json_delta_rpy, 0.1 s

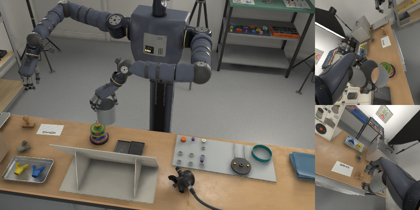R 439 -540 235, 0 -1 -100, 100 0 0, 31, tips 14 24 124, 24 70 125, 6 70 125, -10 40 66, -21 39 59. L 489 -131 250, 0 0 -100, -53 85 0, 86, tips 15 3 126, 21 -99 126, 4 -98 125, -12 -95 122, -27 -96 107. Base. Camera 1375 335 1112, -73 -18 -66, -26 96 3

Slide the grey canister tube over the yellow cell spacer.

{"right": {"position": {"x": 0.0, "y": -0.3, "z": -0.2}, "grip": 0.33}, "left": {"position": {"x": 0.7, "y": -16.5, "z": -10.2}, "rotation": {"roll": -0.1, "pitch": 0.1, "yaw": -0.5}, "grip": 0.74}}
